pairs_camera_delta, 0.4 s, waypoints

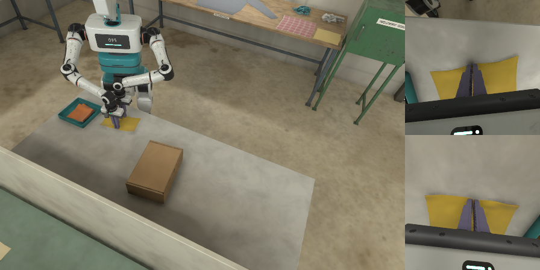R -556 -56 1736, -6 62 78, -97 -22 9, 6. L -532 -134 1805, -8 69 72, 97 21 -10, 4. Base. Camera 1327, 7 -65 -75

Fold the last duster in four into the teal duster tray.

R: position x=-1 y=+2 z=+3 rotation rx=+0.4 ry=+0.2 rz=-0.2 grip=-3 | L: position x=+0 y=+2 z=+2 rotation rx=+0.2 ry=+0.0 rz=+0.0 grip=-2 | base forward=+0 left=+0 turn_left=+0.0
